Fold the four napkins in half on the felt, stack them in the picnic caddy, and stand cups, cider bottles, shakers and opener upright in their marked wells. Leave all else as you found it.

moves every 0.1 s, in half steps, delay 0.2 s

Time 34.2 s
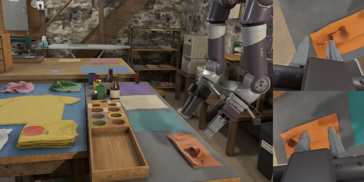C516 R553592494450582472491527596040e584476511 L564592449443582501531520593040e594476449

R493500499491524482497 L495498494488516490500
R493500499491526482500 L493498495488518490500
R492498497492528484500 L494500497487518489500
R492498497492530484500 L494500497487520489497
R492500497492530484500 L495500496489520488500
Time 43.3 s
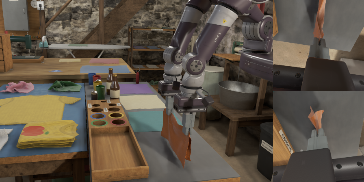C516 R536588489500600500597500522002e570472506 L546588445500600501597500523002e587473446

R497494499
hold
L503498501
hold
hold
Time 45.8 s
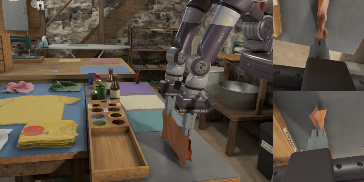C516 R537591489491600496597510522002e571472506 L547591445490599500597510523002e588473447

R524518503493500513500 L523518506500500513500
R527518504492498511500 L526518507498502514500
R529520508493498513500 L528520506498502514500
R529520508494500514500 L529522508501500515500
R526522507492500515500 L529522508502500517500
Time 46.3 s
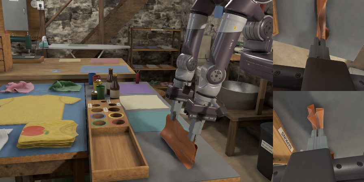C516 R543597490481598490595521522002e572474506 L553597446478598500595521522002e590475447

R528524506492498515500 L527522508500502518500
R529524508492498515500 L529524508500502518500
R529522508491498514500 L528524506500502518500
R528520506490498515500 L528522506499502516500
R528520506490498516500 L528520506499502516500
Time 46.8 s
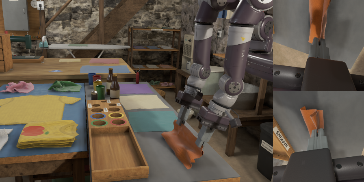C516 R550603492468593483591536521002e573482504 L560603448463593501591536521002e591482448

R526520507492498515500 L526520507500502518500
R526520507491498514500 L526520507502502517500
R523518506491496514500 L525518505502502517500
R523516506492496515500 L522516504499502516500e497542504
R522516504493498513500 L521514505499502516500
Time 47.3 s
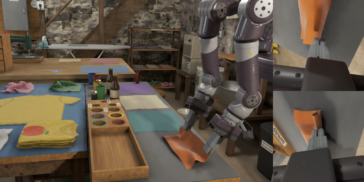C516 R557609494456586474585549519002e573493503 L567609450449586502585550520002e591492450

R520514503493498513500 L521514505500502513500
R518512504493498513500 L518512504500502513500
R518512504495498512500 L518512504500502513500
R519512506494498510500 L518512504500502513500
R516508505494498510500 L518510504501502511500
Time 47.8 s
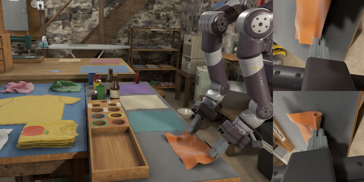C516 R562614495447578468578560518002e575504502 L572614451438578503577561518002e592503451

R511504503e511516508
hold
hold
hold
hold
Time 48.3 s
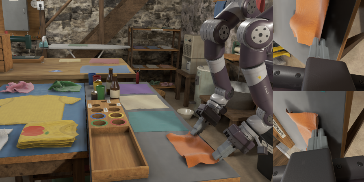C516 R564615495443574465574565517002e577508503 L575615452433575504574565517002e593507451

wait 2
Le522496500
Le538492498
Le538492498
hold
R502498499501500502500 L503498501498498501500
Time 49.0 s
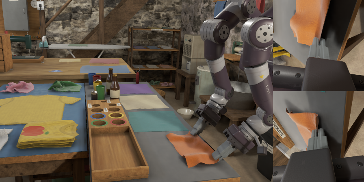C516 R564615495443575465575565517002e577508503 L575615452433574504574565517002e599505451

R503500501504504503500 L503500501496496500500
R504500503508508503500 L504500500493494499500
R504500503512510505500 L504500500489492501500
R505500502513512507500 L505500502488490499500
R505498502513512507500 L505500502488490499500
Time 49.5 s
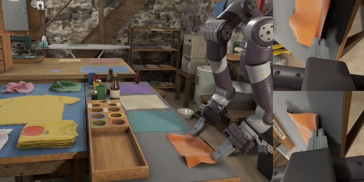C516 R565616496441575470574565517002e581508497 L575616452434575499573566517002e600505456

R504498500512510505500 L505500502488492499500
R504500500511510503500 L504500500491492500500
R504500503508508503500 L504498500494494501500
hold
R502498499500500500500 L500498500500500500500
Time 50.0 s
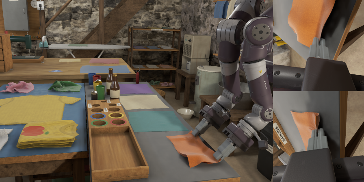C516 R566616496435575484573566516002e589508488 L576616452435574486572567517002e601506464

hold
R502498499
hold
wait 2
R501496502500500500510 L499494498500500500510
R499492503500500500516 L498492496500500500516
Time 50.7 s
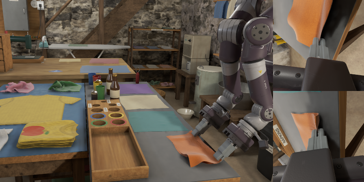C516 R565616496435575485573566516002e588508488 L576616452435575486573567517002e601505464

R496490502 L498490496
R497488504 L500488496
R506486511498496496500 L511486494502500499500
R515482515495494494500 L521484493505502497500
R518480518494494492500 L523480492506504495500
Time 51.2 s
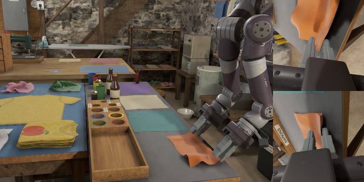C516 R565613497437576484574565516018e586505491 L576613450435575487573566518018e601503462

R516478517495494491505 L520478492505504493505
R509478509498494488500 L512478496505504488500
R502478504501496484506 L504478498505504484505
R496478500505498479500 L497476499505502479500
R492476497509498477505 L493476499504502478506
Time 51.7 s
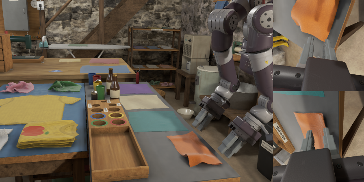C516 R568608500446581478580558519029e580496499 L580608449442581493580558518028e600493455

R489476497508500476500 L488476499503500476500
R484476495508500476505 L483476498503500476504
R478478493507500478500 L476478497503500476500
R473482492507502478503 L471480497504498478504
R470484491506502481500 L469484496503498480500
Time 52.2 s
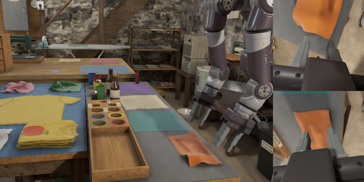C516 R564602499465592484590538523039e577480504 L576602448462592497590538519038e599479450

R470484491504502482503 L467486497502498483503
R470488491505502484500 L469488496502498483500
R472490490504502487500 L469488496502498486500
R483494493 L480492497
R496498497501500497500
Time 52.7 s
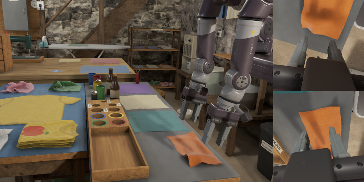C516 R555598496481598489595521522045e575473507 L567598447478598499595522522045e596474448

hold
hold
R503498501
hold
L500500500502500499500
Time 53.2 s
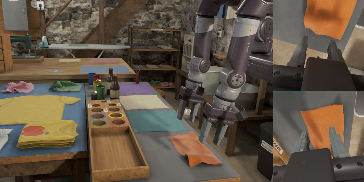C516 R555598496482598490595520522045e575473507 L566598447479598499595521522045e596474448

hold
hold
hold
L501498502 B499497500
B497490500
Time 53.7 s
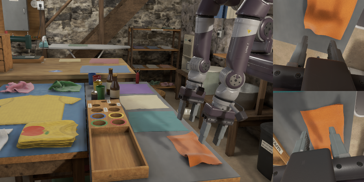C516 R555598496482598490595520522045e575473507 L566598446479598500595520522045e596475447

B495479500
B492468500
B489458500
B487449500
B486443500
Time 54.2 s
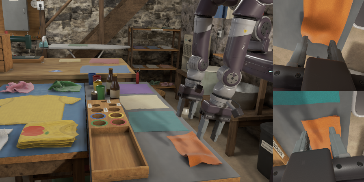C516 R555598510482598490595520522045e575473521 L566598460479598500595520523045e596475461

B485439500
B484438500
B484438500
B485440499
B486444499
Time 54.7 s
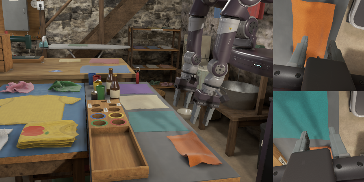C516 R555598544482598490595520522045e576473555 L566598495479598500595520522045e597475495

B487451500
B489458500
B492468500
B495478500
B497490500
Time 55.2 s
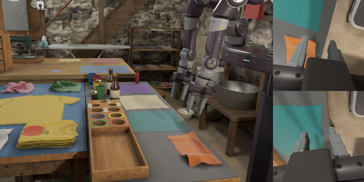C516 R556598571482598489595520522045e576473582 L567598522479598500595521522045e597475522

L502500495
hold
hold
hold
hold
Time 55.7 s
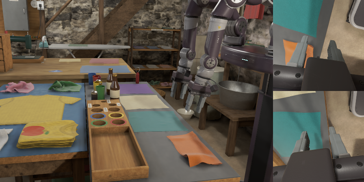C516 R556598573482598490595520522045e576473584 L567598523479598500595520522045e597475524

R484498499501500497500 L482498500499500498500e481502499
R465500493503502496500 L461500494500500496497e470506498
R454502490503502494500 L451502492501498493500e473512496
R459502490503502494500e489506501 L453502493501498493500e478514496
R476498497 L471498497500500496500
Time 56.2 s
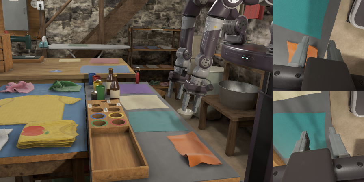C516 R550599572485599492596516522045e573474584 L560599523483598500596517523042e593476524

hold
hold
R500498500500500500497 L503498501
R481502499503500496500 L480502497499500498500
R461506494503500494500 L455504492499500494497
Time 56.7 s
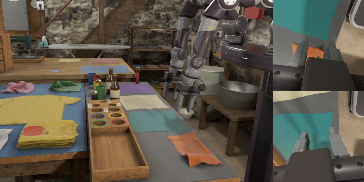C516 R546598571486599493597515521042e572475584 L556598522485599500596515523042e591477523

R450508490503500492500 L444508493499500489500
R450510490504500491497 L444510493499500489500
R455512492504500491500 L450512495500500491500
R460512492504500491500 L454512495500500491500
R465514493504498491500 L461514494500500491500
